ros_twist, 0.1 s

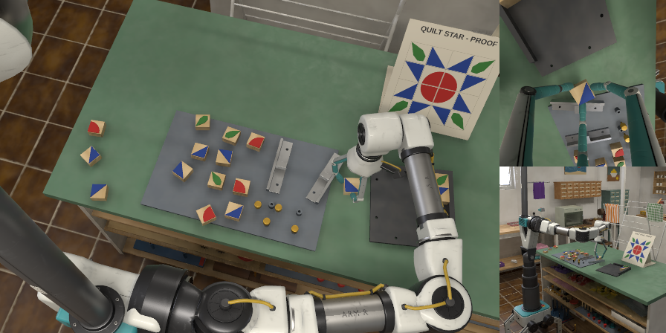R 483 -410 81, 0 1 -100, -70 71 1, 41, tips 0 -28 199, 21 12 199, -24 13 199. Base. Camera -72 -283 1333, 39 10 -91, 25 -97 0

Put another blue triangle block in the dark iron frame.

twist: {linear: {x: 0.003, y: -0.246, z: -0.002}, angular: {x: 0.00, y: 0.01, z: -0.11}}
gripper: {position: 0.025}
thumb: {thumb_x: 0.000, thumb_y: 0.000, thumb_z: 0.000}
index: {index_x: 0.000, index_y: 0.000, index_z: 0.000}
middle: {middle_x: 0.000, middle_y: 0.000, middle_z: 0.000}
cmd_vel: {linear: {x: 0.000, y: 0.000}, angular: {z: 0.00}}
